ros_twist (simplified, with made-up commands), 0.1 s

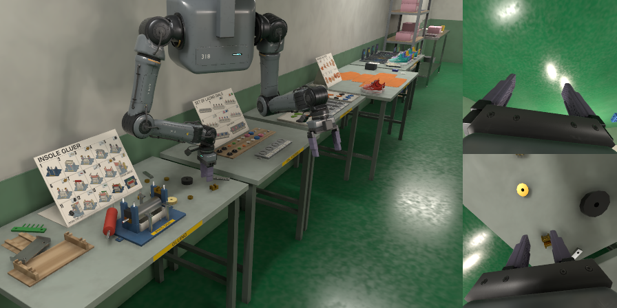R -32 -14 82, 0 0 -100, -100 -7 0, 42. L 417 279 328, 34 8 -94, 2 100 10, 94. Base. Camera 1536 -730 908, -81 44 -38, 46 89 2

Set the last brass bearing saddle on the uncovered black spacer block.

right_twist: {linear: {x: -0.040, y: 0.109, z: -0.045}, angular: {x: -0.05, y: -0.06, z: 0.47}}
right_gripper: {position: 0.042}
left_twist: {linear: {x: 0.000, y: 0.000, z: 0.000}, angular: {x: 0.00, y: 0.00, z: 0.00}}
left_gripper: {position: 0.094}
cmd_vel: {linear: {x: 0.000, y: 0.000}, angular: {z: 0.00}}
